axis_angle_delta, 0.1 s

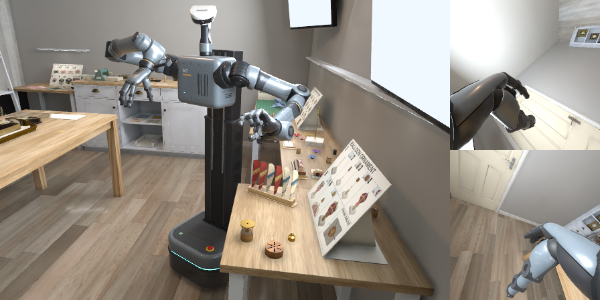R 504 40 383, 0 0 -100, 100 0 0, 96, tips 17 -13 122, 29 106 123, 6 107 125, -18 107 121. L 454 532 350, 97 19 -18, -24 43 -87, 23, tips 17 -19 123, 26 -73 125, 6 -43 74, -13 -40 66. Base. Camera 1287 1070 632, -75 -57 -34, -61 79 2

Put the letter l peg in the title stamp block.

right position: 0.0 0.0 0.0
left position: 0.0 0.0 0.0; gripper: 2.3; thumb: 0.0 0.0 0.0; index: 0.0 0.0 0.0; middle: 0.0 0.0 0.0; ring: 0.0 0.0 0.0
base: 0.0 0.0 6.3
